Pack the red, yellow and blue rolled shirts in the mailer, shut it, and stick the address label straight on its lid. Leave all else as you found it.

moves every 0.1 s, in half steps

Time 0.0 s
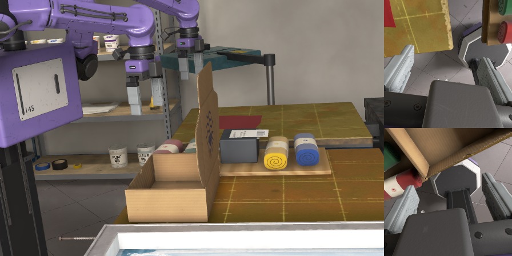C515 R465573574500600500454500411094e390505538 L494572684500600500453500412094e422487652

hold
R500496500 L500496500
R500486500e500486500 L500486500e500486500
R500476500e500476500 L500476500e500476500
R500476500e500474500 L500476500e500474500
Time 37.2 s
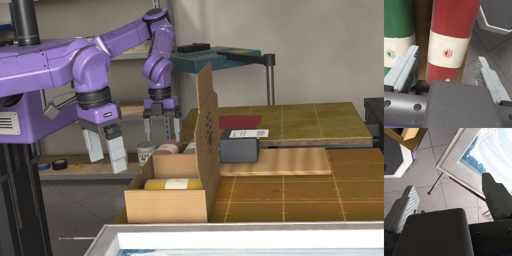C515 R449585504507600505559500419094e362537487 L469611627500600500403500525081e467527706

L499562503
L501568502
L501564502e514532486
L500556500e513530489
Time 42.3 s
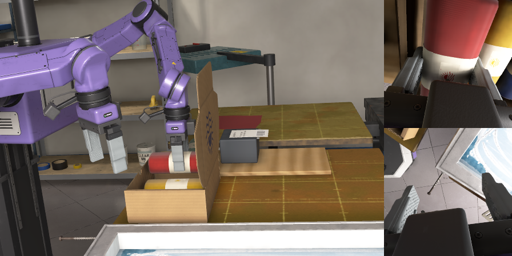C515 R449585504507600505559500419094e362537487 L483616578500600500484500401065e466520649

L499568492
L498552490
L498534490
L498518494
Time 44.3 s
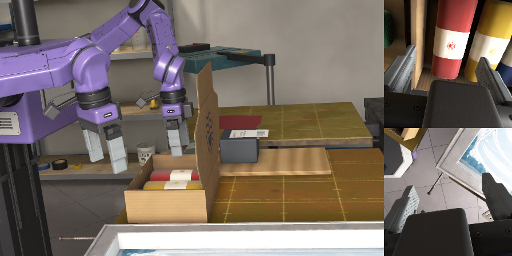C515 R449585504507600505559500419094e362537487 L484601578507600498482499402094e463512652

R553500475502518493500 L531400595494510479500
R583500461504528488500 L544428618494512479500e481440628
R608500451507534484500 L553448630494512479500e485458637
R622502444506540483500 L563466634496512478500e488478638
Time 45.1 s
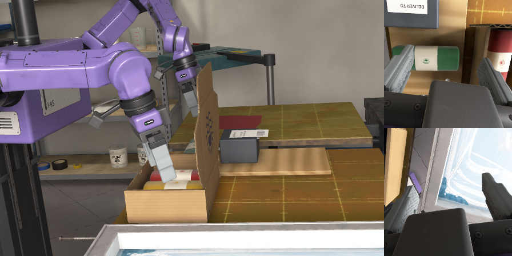C515 R481586490524597506527499404094e382530490 L502586615528595489468499405094e458501691

R636510475505542479500 L623506572499510487500e517544554
R622510489503536481500 L617510536499508492500e527542513
R598510498503530486500 L601510506e529534486
R565506502 L565506492e524520478
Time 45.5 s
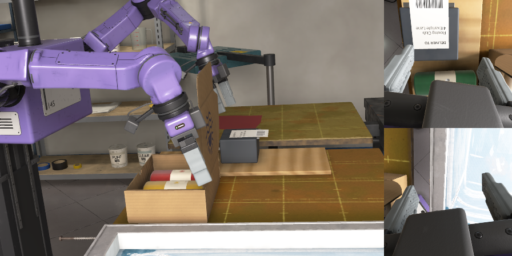C515 R499587489532595503508500400094e396529495 L520588621531594487464499407094e461508697

Le514510482
hold
R503498501499502498500
R500498500
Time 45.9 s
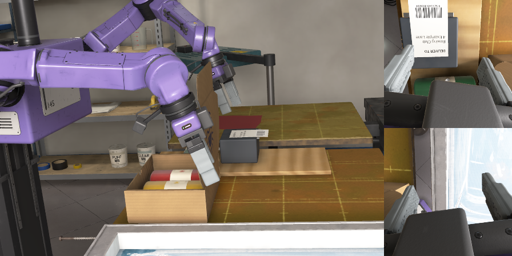C515 R501588489534594502506500400094e400529497 L522588620531594487464500407094e463509695

L502500499
hold
hold
R500500511 L497500486
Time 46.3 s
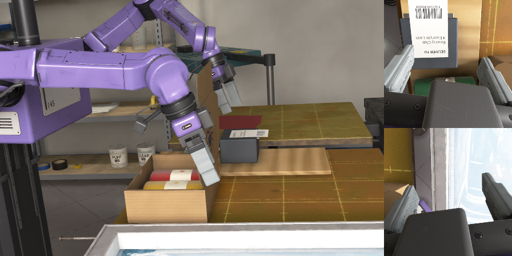C515 R502588489534594502505500400094e400529497 L522588620532594487464500407094e463509694

R502500523 L494500474
R502500527 L492500469
R499500526 L490500474
R485498521 L481500484
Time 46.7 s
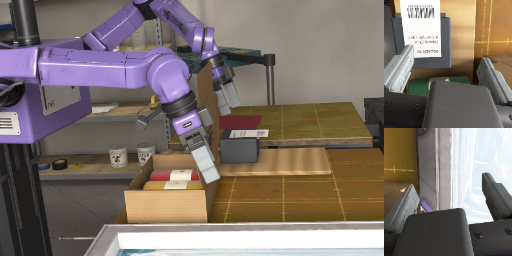C515 R502588492534594502505500400094e400528497 L521588616531594488464500407094e463508691

R471498520 L467498492
R457498523500502500500e456500481 L455498494500498500500e489486504
R451498528502506499500 L443498492500496500500e486482503
R447498536502510499500 L438498485500490500500e484476493
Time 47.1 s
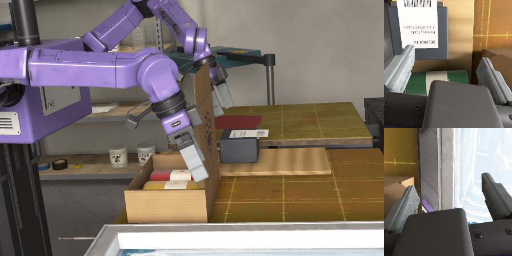C515 R497588494534594501505499400093e394528494 L516588616532594488465500406092e462506691

R447498546502516499500 L432498475500486500500e481470479
R453498561502520499500 L433498460500480500500
R463500575500524500500 L438500445500476500500
R473502586500526500500 L446502429500474500500
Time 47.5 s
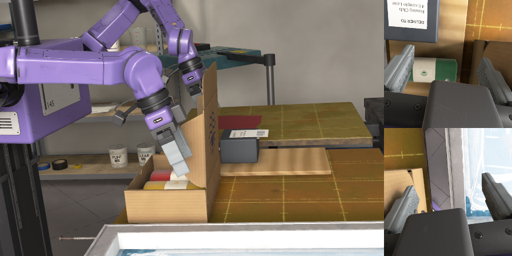C515 R488587504535594498494500400094e387526492 L505587610533594491474500403093e459502687

R486502589501526502500 L456502421500474500500e488476408
R493498565 L472498440
R500492528 L490490474500488500500
R505480470500504500500 L517480528
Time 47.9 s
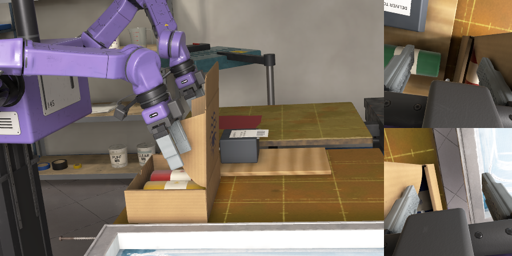C515 R487587512534594495485500401094e388522494 L501587601534594495484500401093e458499675

R513470428 L539468566
R525462421e506508500 L551464570e501506568
R534466439 L553466548
R532476466 L541478523
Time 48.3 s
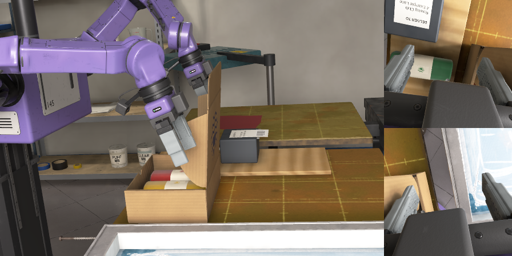C515 R491582502534594495485500401094e389523494 L508582610534594494484500401094e457499684

hold
hold
L501496502
hold
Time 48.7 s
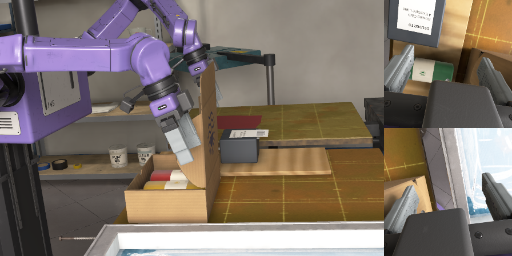C515 R493581501534594495485500401094e391523495 L510581611534594494484500401094e458500685

hold
hold
hold
hold
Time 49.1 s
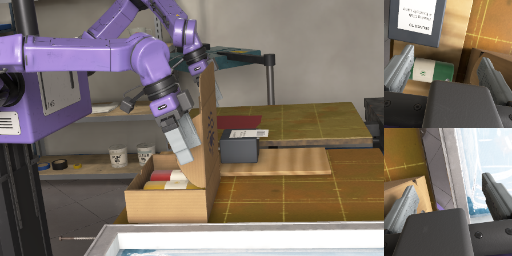C515 R493581501534594495484500401094e391523495 L510581611534594495484500401094e458499685

R509498518 L504500477
R520498535 L507500457
R530500548 L512500442
R534502549500502500500 L516500442
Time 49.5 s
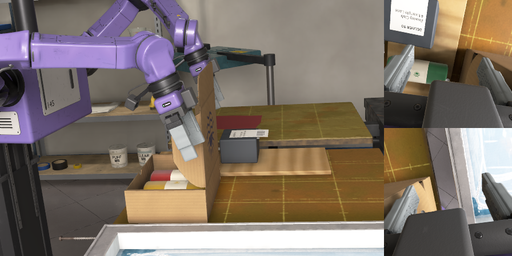C515 R495581505534594495484500401094e393521496 L512581605534594495485500401093e458500680

R531502541 L515502451
R526502533 L513502463
R517504521 L509504475
R509504512 L506504487
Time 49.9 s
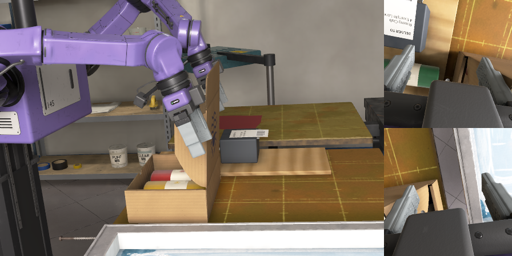C515 R499581509534594494484500401093e398520499 L514581600534594495484500401092e460501674

R497506510 L495506493
R485510510501498502500 L481508497501500502500e501502502
R461516515500498506500e475506486 L458516502502500506500
R436526518500498511500 L434524507504502509500
